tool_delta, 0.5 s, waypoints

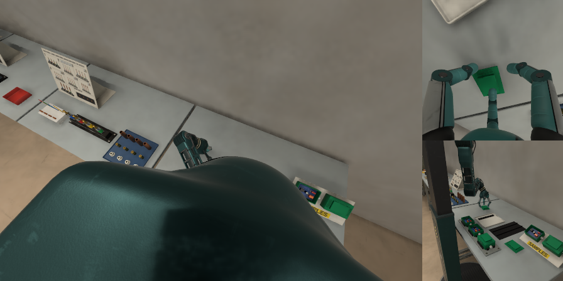R -70 800 304, -5 100 7, -99 -4 -17, 62, tips 0 -40 153, 34 19 152, -34 20 152. Base. Camera 859, 0 90 43, 100 0 0

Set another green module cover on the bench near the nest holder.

R427536516500505470499t500500500i500500500m500500500 B500500500
